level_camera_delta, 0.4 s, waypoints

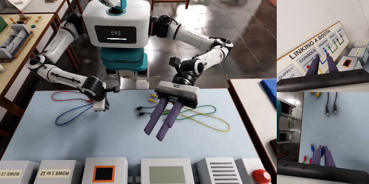R -182 681 381, 0 98 21, 2 21 -98, 13. L 40 377 128, -54 9 -84, -75 40 53, 30. Base. Camera 1544, -1 82 57, 100 1 0

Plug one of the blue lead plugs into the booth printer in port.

R514486444527560493487 L460555536535473513500 B500500500
